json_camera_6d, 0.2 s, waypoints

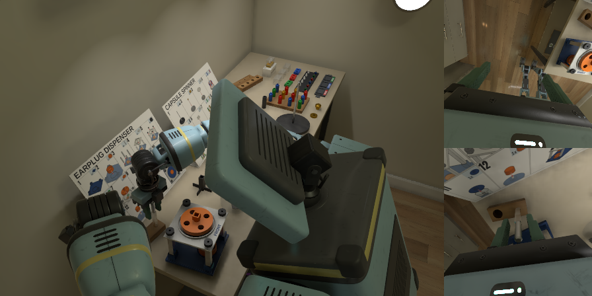R -230 211 1240, 0 78 63, 59 -51 63, 36. L -203 273 758, 0 77 64, 42 -57 70, 110. Base. Camera 1048, 1 -78 -63
{"right": {"position": [-0.230, 0.211, 1.240], "rotation": [-0.809, -0.370, 0.456, 0.588, -0.510, 0.628], "gripper": 0.036}, "left": {"position": [-0.203, 0.273, 0.758], "rotation": [-0.906, -0.273, 0.325, 0.424, -0.575, 0.700], "gripper": 0.110}, "base": [0.000, 0.000, 0.000]}

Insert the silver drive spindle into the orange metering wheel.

{"right": {"position": [-0.230, 0.218, 1.245], "rotation": [-0.818, -0.362, 0.448, 0.576, -0.514, 0.635], "gripper": 0.000}, "left": {"position": [-0.204, 0.274, 0.758], "rotation": [-0.905, -0.273, 0.326, 0.425, -0.569, 0.704], "gripper": 0.110}, "base": [0.000, -0.001, 0.001]}
